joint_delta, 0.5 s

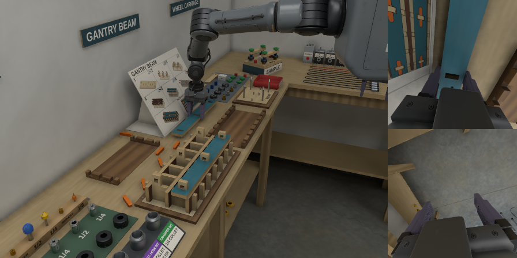R joints 21 3 -16 86 28 -108 13, 534 -197 930, 0 0 -100, -43 -90 0, 94. L joints 68 74 -103 71 -55 4 70, 381 619 872, 0 1 -100, -32 -95 -1, 50. Torso joints 528. Base. Camera -1068 477 1551, 88 9 -46, 10 -99 -1

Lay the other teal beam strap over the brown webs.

R501501499503500496501500 L531703542726432450500490 T497 B500500500
